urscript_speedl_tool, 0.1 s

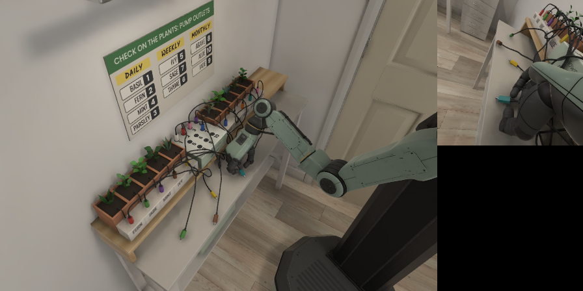R 92 870 709, 4 100 -6, -81 0 -58, 12, tips 22 34 129, 23 79 131, 8 52 89, -13 49 80. Base. Camera 884, 0 72 70, 100 0 0

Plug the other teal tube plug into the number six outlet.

speedl(in_tool([0.010, 0.023, 0.003, 0.01, -0.21, -0.63]), a=5)
rq_move(228)
set_thumb([0.000, 0.000, 0.000])
set_index([0.000, 0.000, 0.000])
set_middle([0.000, 0.000, 0.000])
set_ring([0.000, 0.000, 0.000])
set_base([0.000, 0.000, 0.00])
